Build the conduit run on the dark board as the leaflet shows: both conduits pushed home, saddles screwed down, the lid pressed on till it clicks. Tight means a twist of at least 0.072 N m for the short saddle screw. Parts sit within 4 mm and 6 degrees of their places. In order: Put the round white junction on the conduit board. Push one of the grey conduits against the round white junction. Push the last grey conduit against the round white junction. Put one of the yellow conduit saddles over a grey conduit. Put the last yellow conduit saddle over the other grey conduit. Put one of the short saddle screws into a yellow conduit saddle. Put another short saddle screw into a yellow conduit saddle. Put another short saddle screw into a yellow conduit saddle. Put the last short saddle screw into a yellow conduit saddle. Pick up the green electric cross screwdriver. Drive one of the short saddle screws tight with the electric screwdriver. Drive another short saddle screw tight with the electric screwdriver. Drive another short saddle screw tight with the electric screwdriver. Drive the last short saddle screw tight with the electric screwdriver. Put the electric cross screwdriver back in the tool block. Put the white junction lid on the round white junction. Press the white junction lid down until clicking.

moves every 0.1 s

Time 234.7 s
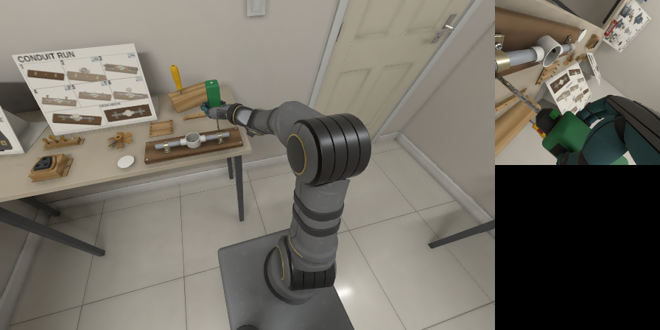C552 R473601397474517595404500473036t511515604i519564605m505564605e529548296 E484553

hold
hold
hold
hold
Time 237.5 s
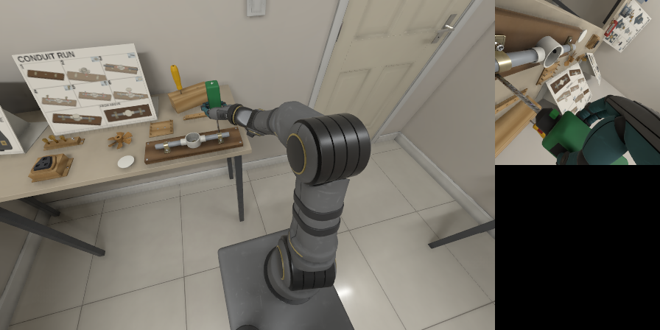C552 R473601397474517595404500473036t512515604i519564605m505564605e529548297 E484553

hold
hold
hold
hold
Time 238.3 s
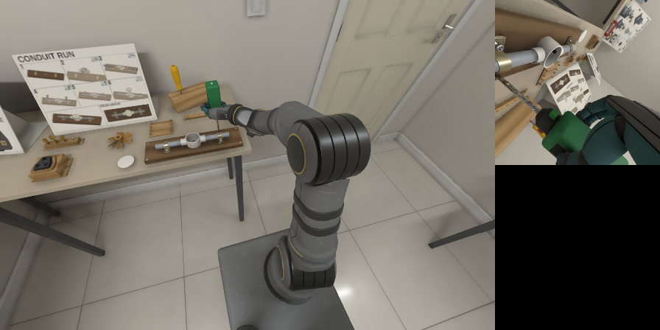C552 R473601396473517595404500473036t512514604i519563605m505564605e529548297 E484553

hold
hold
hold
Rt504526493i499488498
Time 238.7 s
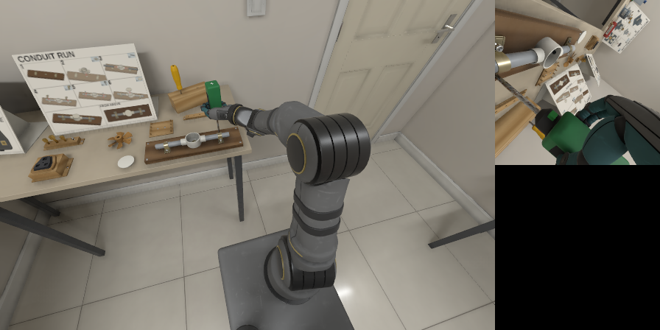C552 R473602396472517595404500472036t511513604i520562605m505563604e529548297 E484553

hold
hold
hold
hold
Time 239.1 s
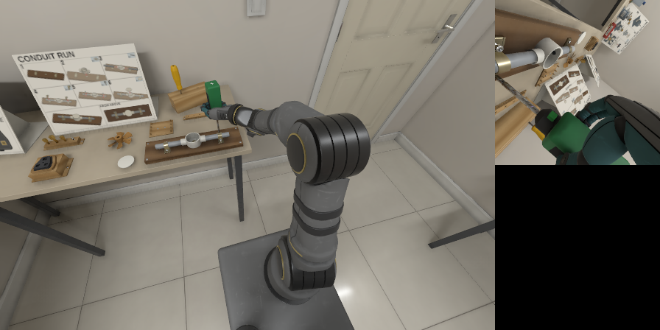C552 R473602396472517594404500471037t511513604i519562604m505563604e529548297 E484553

hold
hold
hold
R502501502
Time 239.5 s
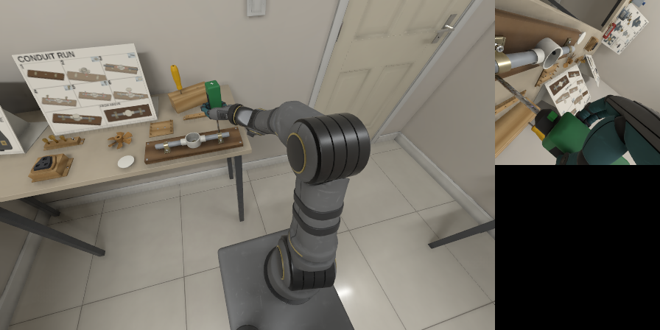C552 R473602396472517594404500471037t511513605i519562604m505563604e529548297 E484553

R502500502499502500500
R502500503499496500500
R503500503500490500500
R504501503500485500500
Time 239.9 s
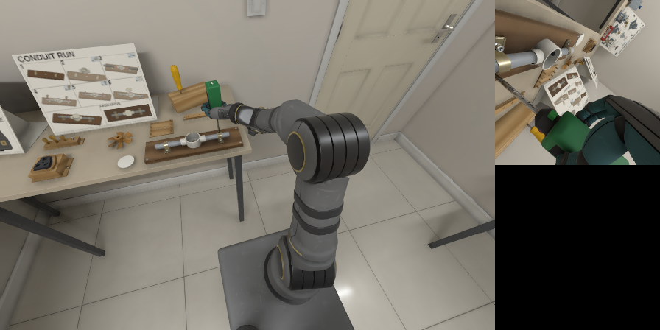C552 R473601397467518593406500467036t512514604i519563605m505563604e530549298 E484553

R504501503500483500500
R503501502500487500500
R502500502
hold
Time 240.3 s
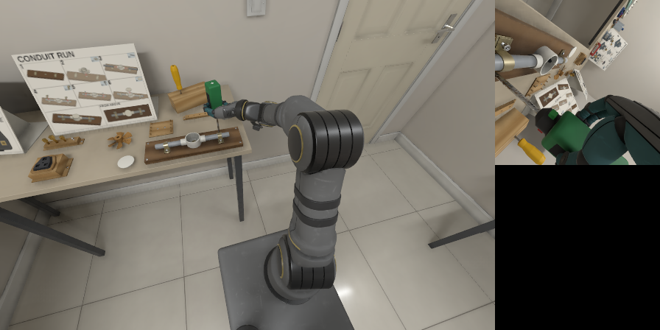C552 R473601397453517586412500452036t512514604i519563605m505563605e531551303 E484553

R501498501
R501496501
R501493501
R500493501500500500500
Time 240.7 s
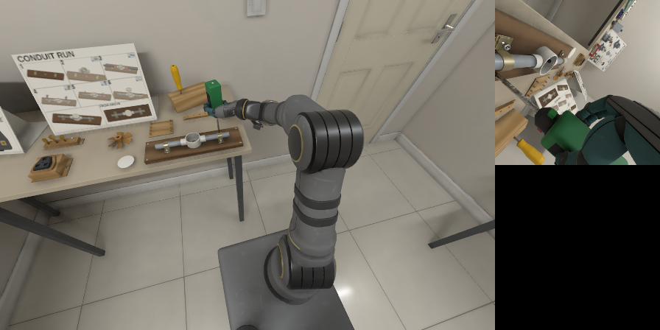C552 R473601397452518586413500452036t513514604i520563605m506563605e531551303 E484553

R500494500
hold
hold
R500498499
R501499499
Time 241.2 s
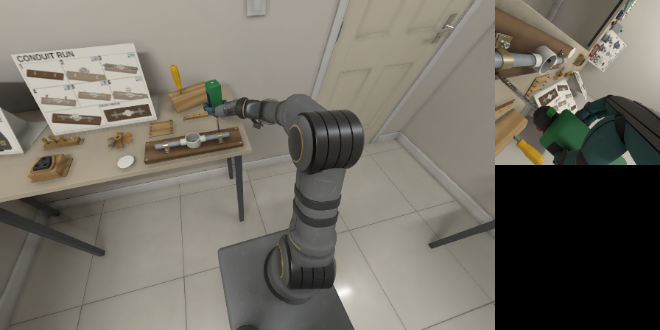C553 R473602396453518586412501452036t515514605i521563605m506563605e531552301 E484553

R501499500500496501500t499526493
R502499500500492500500
R502497500500492500500
R502496500
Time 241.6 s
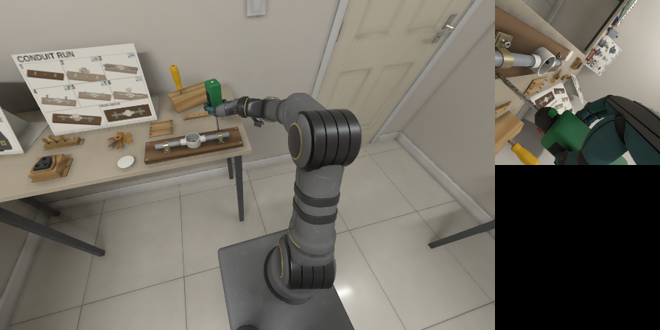C552 R473600397446518583416501445036t514514604i520563605m506563605e531552305 E484553

hold
hold
hold
R500490500
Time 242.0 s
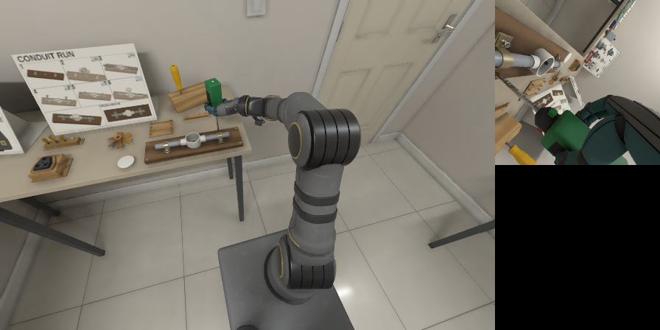C552 R473600397445518582417501444036t514514604i520564605m505563605e531552305 E484553

R500481498500502500500t499525493
R501480491500508500500
R501486482500515500500
R502494475500520500500
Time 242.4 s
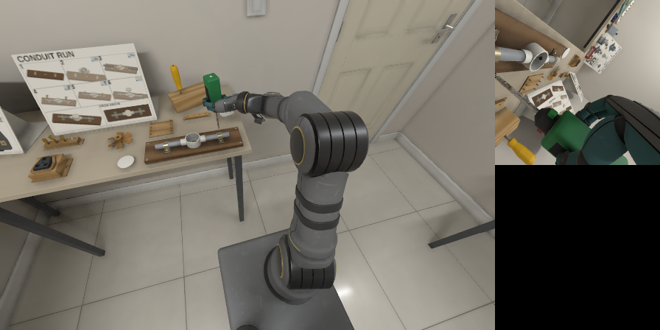C552 R474595395451518586413501450036t512515604i520563605m505564605e531549299 E484553

R502499473500521499500
R503507477500518499500
R502513483499514499500
R502512491
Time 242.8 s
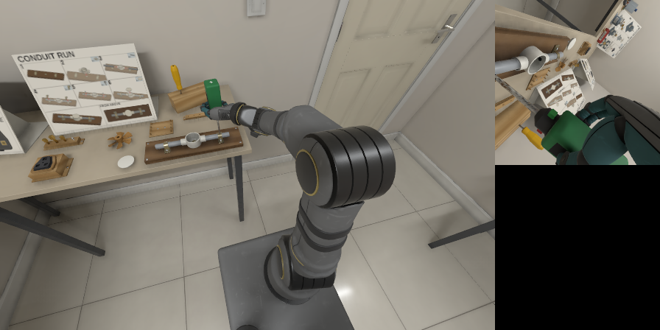C552 R475595388469518593405501468036t512515604i520563605m505564605e531545286 E484553

R501507496
R500502499500501500500
hold
R500499500
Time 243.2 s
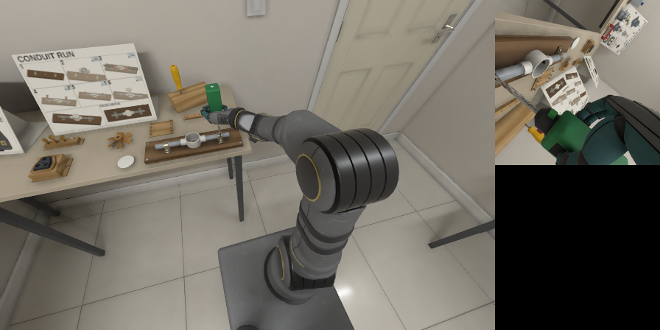C552 R475598386474518595404501474036t512515604i520563605m505564605e531545285 E484553

hold
R501500500
R500503499
R500505498
R499505499
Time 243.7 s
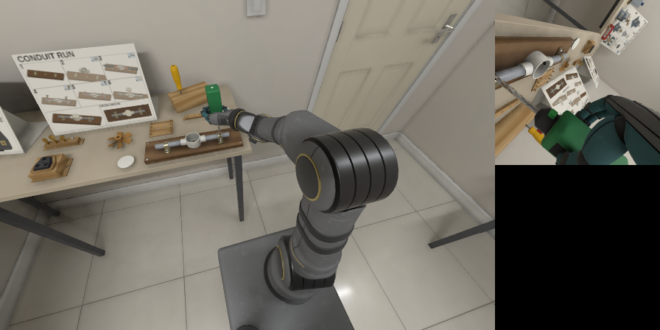C552 R475599386474518595404501474036t512515604i520563605m505564605e531545285 E484553

R500504499
hold
hold
hold
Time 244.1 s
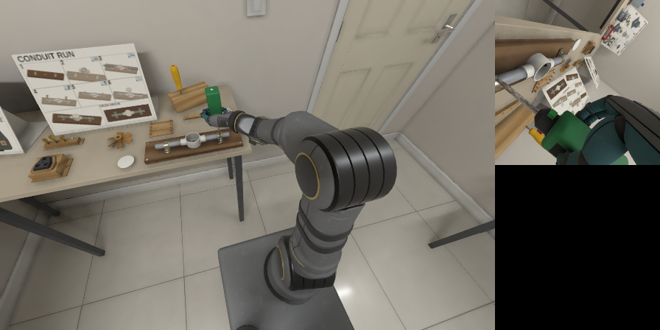C552 R475600386474518595404501473036t512515604i520563605m505564605e530545286 E484553

R501501501
R501502501
R501503501
hold
R500503500
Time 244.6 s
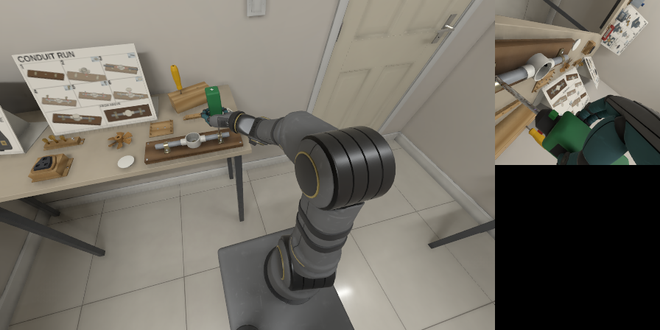C552 R475600386474518595404501473036t511515604i519564605m505564605e530545287 E484553

hold
R500503501t503524494
R501503501
hold
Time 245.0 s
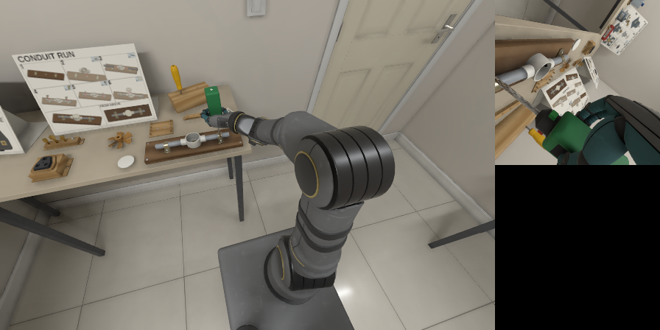C552 R475600386474518595404501473036t510515604i519564605m505564605e530545287 E484553

hold
hold
hold
R501503501t505525494
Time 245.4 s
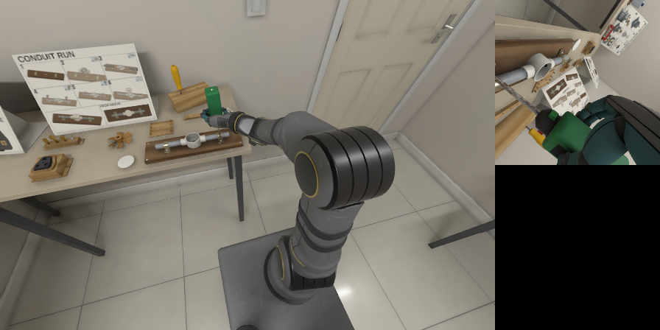C552 R475600386474518595404501473036t510515604i519564605m505564605e530545287 E484553

hold
hold
hold
hold
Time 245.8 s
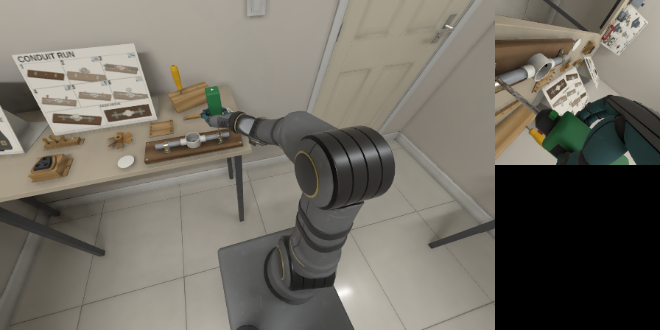C552 R475601386474518595404501473036t511515604i519564605m505564605e530545287 E484553

hold
hold
hold
R500504501
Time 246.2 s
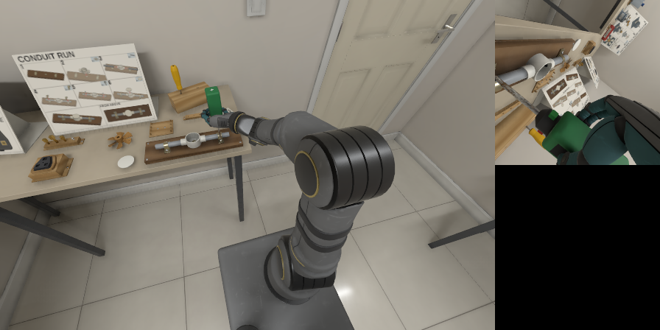C552 R475601386474518595404501473036t511515604i519564605m505564605e530545287 E484553

hold
hold
hold
hold
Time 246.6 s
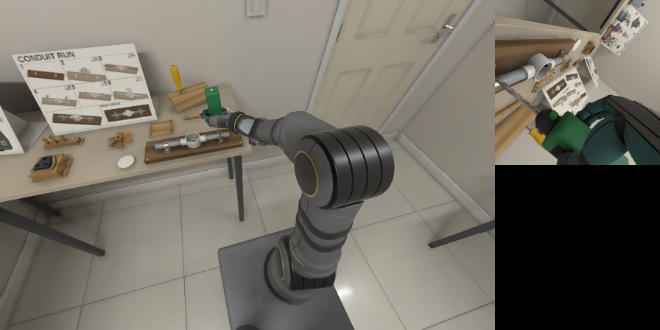C552 R475601386474518595404501473036t510515604i519563605m505564605e530545287 E484553

hold
hold
hold
hold
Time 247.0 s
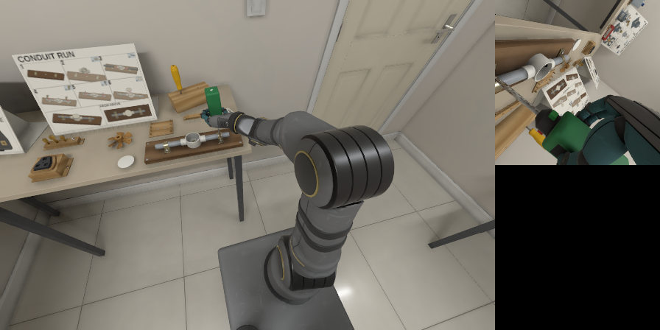C552 R475601386474518595404501473036t511515604i519563605m505564605e530545287 E484553

hold
R501504501
hold
Rt506525494
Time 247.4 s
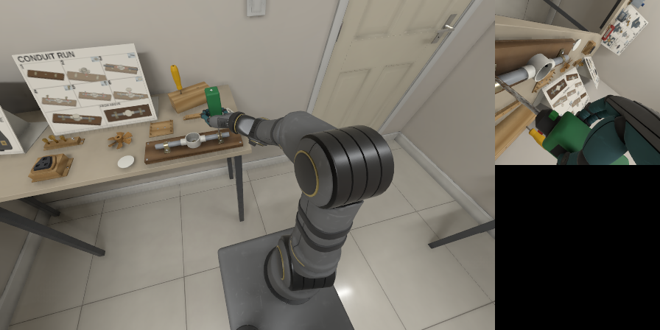C552 R475601386474518595404501473036t510515604i519564605m505564605e530545287 E484553

hold
hold
hold
hold
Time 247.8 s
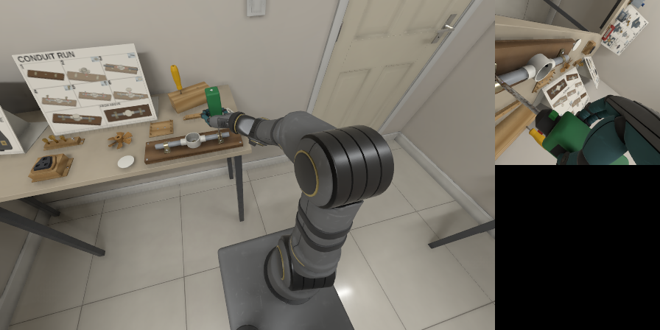C552 R475601386474518595404501473036t511515604i519563605m505564605e530545287 E484553

hold
R501504500
hold
hold
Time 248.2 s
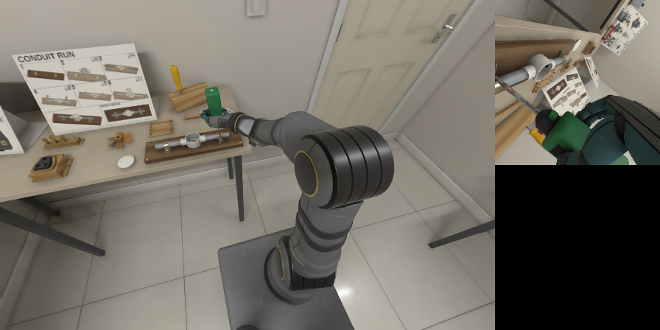C552 R475601386474518595404501473036t511515604i519563605m505564605e530545287 E484553

hold
hold
hold
R500504501
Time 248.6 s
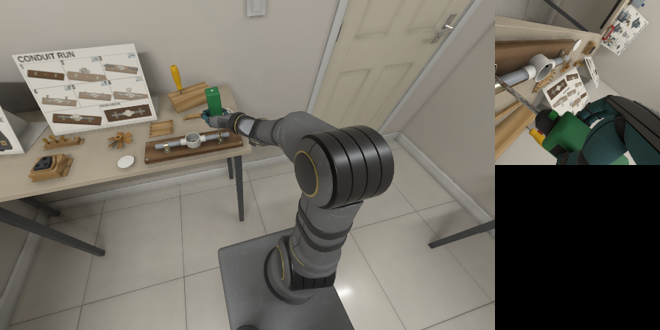C552 R475601386474518595404501473036t511515604i519563605m505564605e530545287 E484553

hold
hold
hold
R501504501
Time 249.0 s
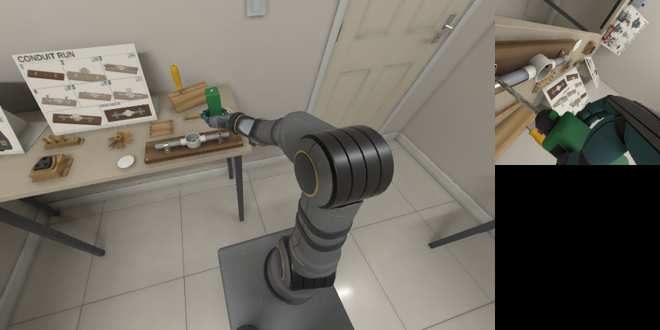C552 R475601386474518595404501473036t511515604i519563605m505564605e530545287 E484553

hold
hold
hold
hold
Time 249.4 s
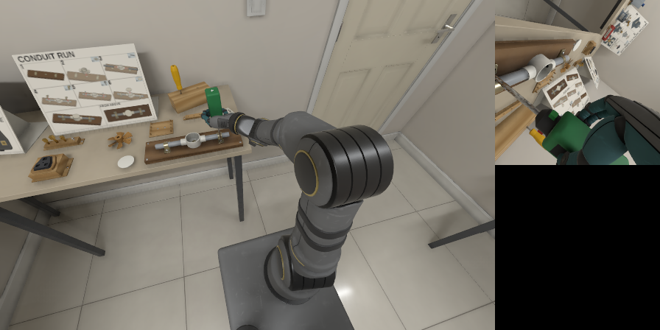C552 R475601386474518595404501473036t511515604i519563605m505564605e530545287 E484553

Rt507525493i499487497
hold
hold
hold
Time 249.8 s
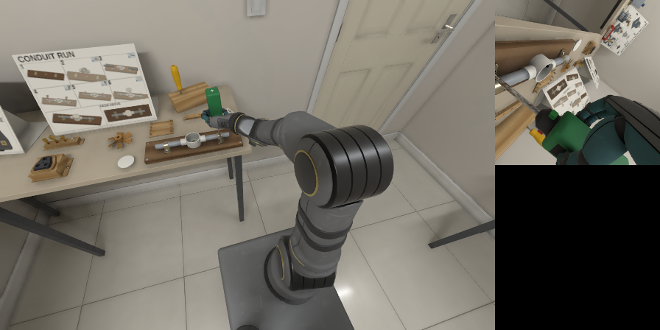C552 R475601386474518595404501473036t511515604i519563605m505564605e530545287 E484553

hold
hold
hold
hold
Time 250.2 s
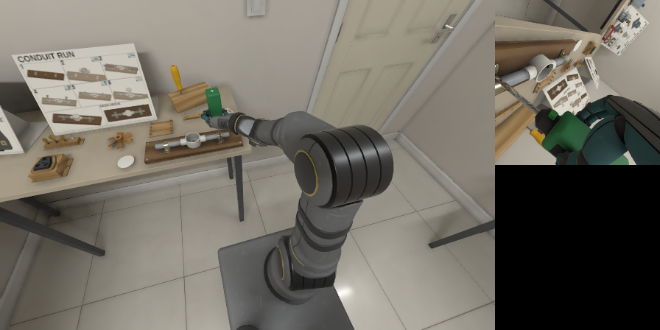C552 R475601386474518595404501473036t512515604i519563605m505564605e530545287 E484553

hold
hold
hold
hold
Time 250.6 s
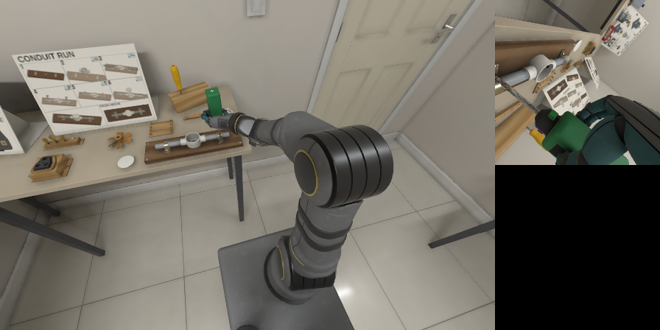C552 R475601386474518595404501473036t512514604i519563605m505564605e530545287 E484553

hold
hold
R501503500
hold
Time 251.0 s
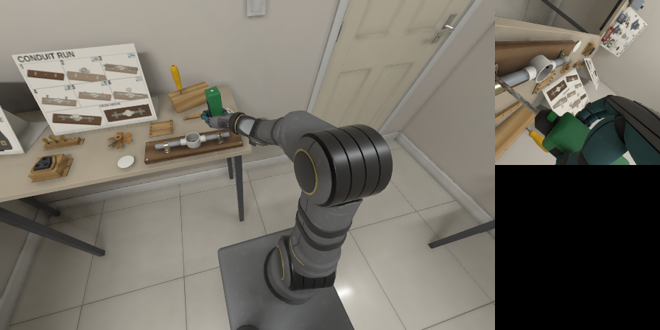C552 R475602386473518595404501472037t511513605i519562604m505563604e530545288 E484553

hold
hold
R501501500i499490499m500491499
R501500500500501500500
R502499501500496500500
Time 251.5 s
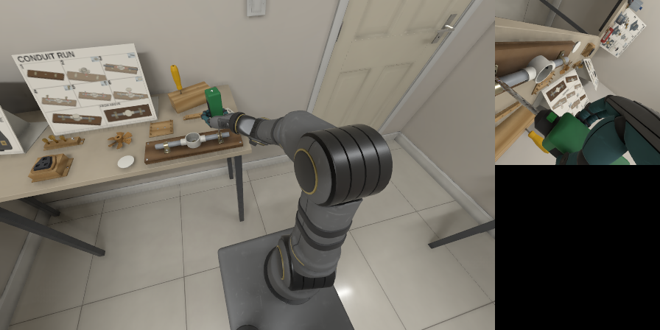C552 R475602386472518594404501471037t511513605i519562605m505563604e530546288 E484553

R503500501500490500500
R504500502500485500500t506526493m500492498
R504501502499483500500
R503500501499487500500t505524494
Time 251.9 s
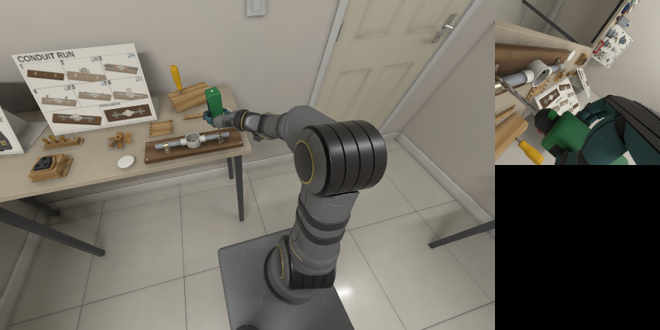C552 R475601386458518589410501457036t513514604i519563605m506564605e531547292 E484553

hold
R501499500500497500500t504525493i499487497m499489497
R500498501
R500495501
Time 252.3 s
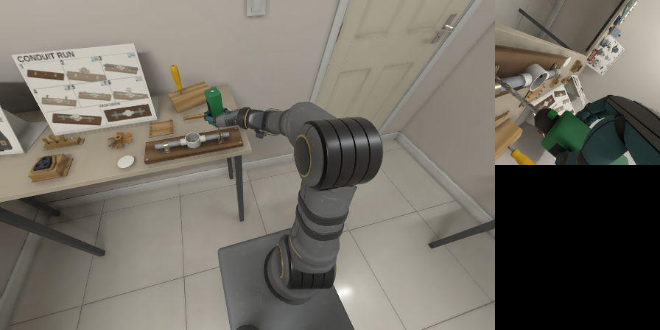C552 R475601386452518586413502451036t513515604i519563605m505564605e531547294 E484553

R500493501
hold
hold
R501498500
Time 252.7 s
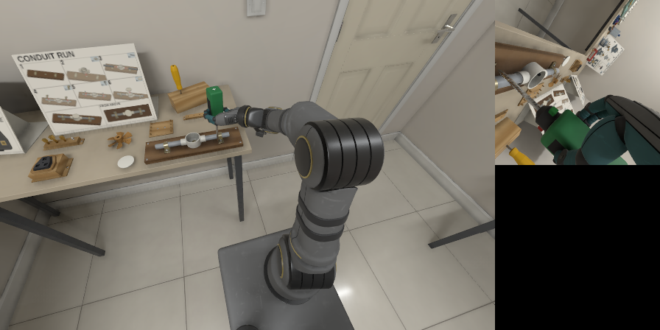C552 R475600386452518586413502451036t516515604i519564605m505563605e531547293 E484553

Rt499525493i499486497m500490497
hold
hold
R500489500t498525493
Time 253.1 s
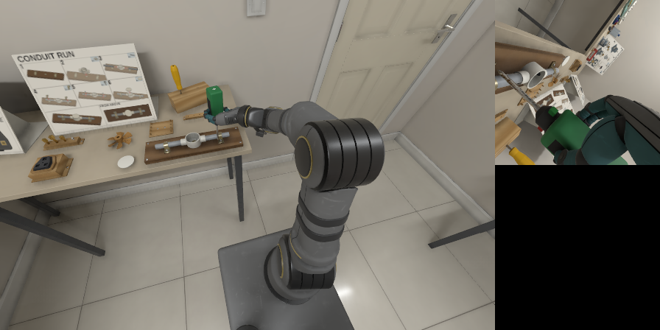C552 R475600386452518586413501451036t516515604i519564605m505563605e532547293 E484553

R500479501
R498469501
R494466503500499500500
R480467508500496500500
